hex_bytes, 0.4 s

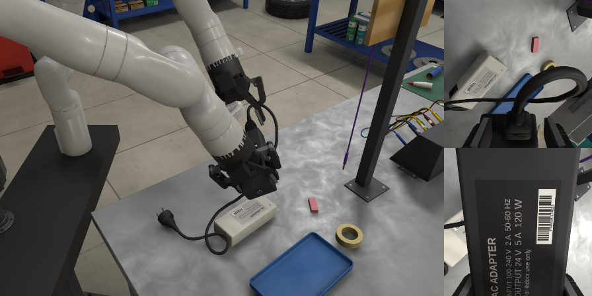R 69 544 588, 45 87 19, 89 -46 0, 64. L 57 495 737, 42 80 -43, 89 -46 0, 51. Camera 730, 0 61 79, 100 0 0

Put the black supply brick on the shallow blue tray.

8047F97FF8027F68C866486A7E85A57938267F63AD
